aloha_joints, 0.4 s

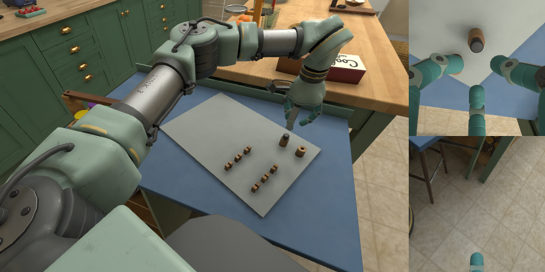R joints 131 26 99 126 24 129 54, 289 -438 197, 64 52 -56, 54 -83 -15, 142, tips 0 -82 147, 71 41 147, -71 41 147. L joints 97 20 -94 71 -119 107 77, 607 111 116, 5 -1 -100, 50 86 1, 32, tips 0 24 146, 21 -12 147, -21 -12 146. Torso joints 284. Base. Head 38 46. Camera 90 47 520, 55 43 -72, 61 -79 0
[1.687, 0.348, -1.635, 1.239, -2.085, 1.862, 1.341, 0.22, 0.000, 0.024, 0.146, 0.021, -0.012, 0.147, -0.021, -0.012, 0.146, 2.295, 0.456, 1.731, 2.195, 0.416, 2.260, 0.937, 1.00, 0.000, -0.082, 0.147, 0.071, 0.041, 0.147, -0.071, 0.041, 0.147, 0.284, 0.000, 0.000, 0.000, 0.659, 0.803]

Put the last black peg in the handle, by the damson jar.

[1.637, 0.315, -1.659, 1.167, -2.076, 1.852, 1.305, 0.23, 0.000, 0.025, 0.147, 0.021, -0.012, 0.146, -0.021, -0.012, 0.147, 2.295, 0.456, 1.731, 2.194, 0.416, 2.259, 0.937, 1.00, 0.000, -0.082, 0.147, 0.071, 0.041, 0.147, -0.071, 0.041, 0.147, 0.284, 0.000, 0.000, 0.000, 0.658, 0.803]
